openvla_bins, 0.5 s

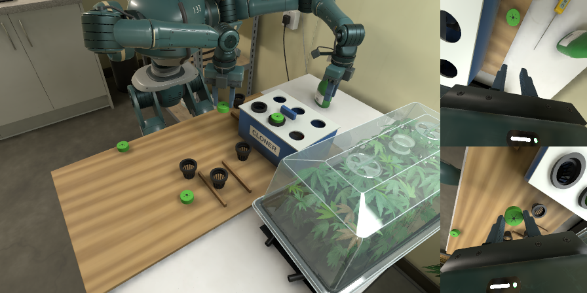R 11 -141 874, -1 73 69, 98 15 -14, 39. L 382 -179 950, -1 71 70, 67 -52 54, 28. Base. Camera 681, 1 -73 -68

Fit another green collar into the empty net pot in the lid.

208 107 139 128 128 128 84 128 128 128 128 128 128 64 128 128 128
